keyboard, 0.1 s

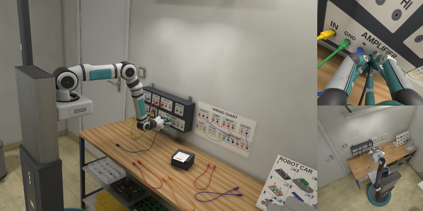R 135 765 1759, 70 17 69, 63 31 -71, 11, tips 0 -13 146, 13 -3 147, 7 12 146, -10 11 146, -14 -3 147. Base. Camera 1688, 3 34 94, 100 -9 0

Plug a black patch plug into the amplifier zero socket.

> a5 s4 x1 thumb 0 -1 0 index 1 -1 0 little -1 -1 0
